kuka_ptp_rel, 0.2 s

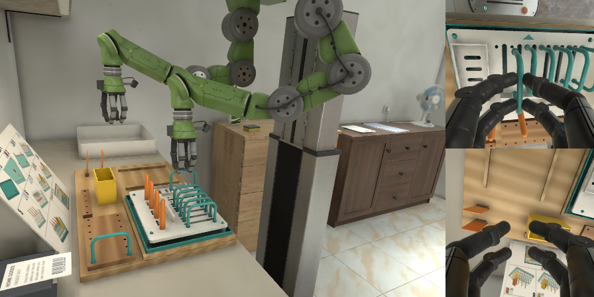R joints 11 -5 74 47 115 154 -1, 519 -281 1052, 0 0 -100, -26 97 0, 21, tips 19 -18 147, 18 19 146, -18 18 147, -18 -19 146. L joints -40 -35 80 56 44 -135 -1, 355 3 947, 0 14 -99, 0 99 14, 3, tips 18 9 146, 18 -9 146, -18 -9 146, -18 9 146. Torso joints 816. Base. Camera 653 816 1274, -45 -85 -28, -89 45 7

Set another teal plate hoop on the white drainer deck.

R: PTP_REL {A1 0.01, A2 -0.18, A3 0.15, A4 0.08, A5 -0.04, A6 0.06, A7 -0.06}
L: PTP_REL {A1 -0.22, A2 0.86, A3 -2.63, A4 0.06, A5 -1.93, A6 2.96, A7 -1.57}
L: GRIP(0.0)
